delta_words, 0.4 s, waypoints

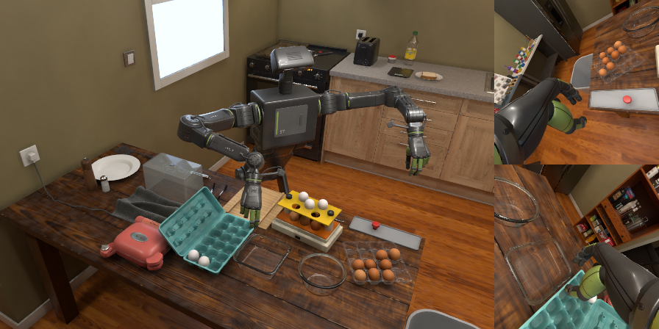R 27 947 1160, -11 99 -2, -1 -2 -100, 49, tips 15 15 124, 23 79 125, 6 80 125, -10 40 66, -21 39 59. L 682 856 1379, 0 100 0, -5 0 100, 34, tips 15 -22 124, 24 -71 125, 6 -71 125, -10 -40 66, -21 -39 60. Base. Camera 1910, 0 52 86, 100 -1 0

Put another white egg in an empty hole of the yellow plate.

R left 59 down 32 near 20 tipnear 2 cw 25 tipleft 2 open 1t500500500i500500500m500500500r500500500l500500500 L right 0 close 1t500501500i500500500m499500501r500500499l499500499 B500500500
